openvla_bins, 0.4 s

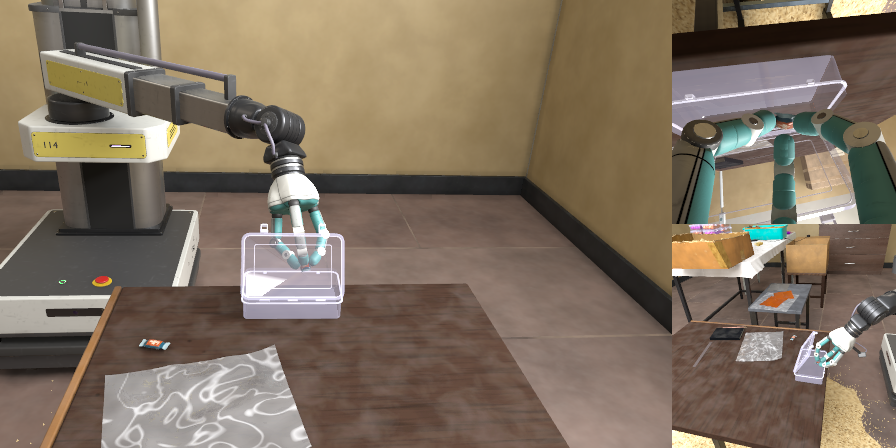R -57 61 986, 18 96 -21, 87 -26 -42, 14, tips 0 -17 146, 13 10 146, -11 6 145. Camera 529, 5 -91 -41

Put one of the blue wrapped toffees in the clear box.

127 153 123 166 123 143 19 128 128 128 128 128 128 128 128 128
